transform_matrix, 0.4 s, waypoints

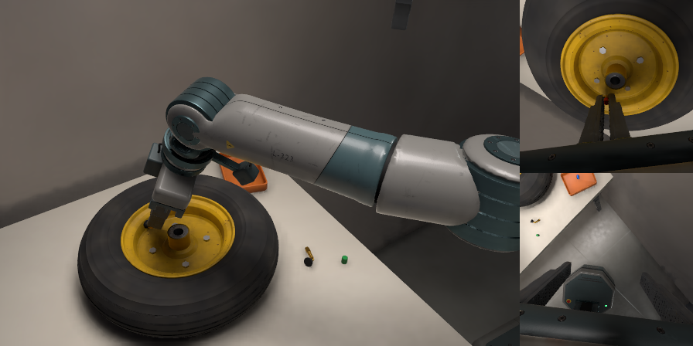R 629 -100 330, 0 0 -100, 0 -100 0, 128. L 936 281 88, 41 -11 -91, -18 96 -20, 9. Camera 616 775 654, 22 -73 -64, -95 -30 1
right matrix: 1.000 -0.001 -0.002 0.629 -0.001 -1.000 -0.001 -0.100 -0.002 0.001 -1.000 0.330; gripper: 0.128
left matrix: -0.894 -0.179 0.410 0.936 -0.243 0.964 -0.110 0.281 -0.376 -0.198 -0.905 0.088; gripper: 0.009

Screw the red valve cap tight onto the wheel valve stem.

right matrix: 1.000 -0.001 -0.002 0.629 -0.001 -1.000 -0.002 -0.100 -0.002 0.002 -1.000 0.330
left matrix: -0.571 0.714 0.405 0.938 0.746 0.657 -0.106 0.281 -0.342 0.242 -0.908 0.088; gripper: 0.006
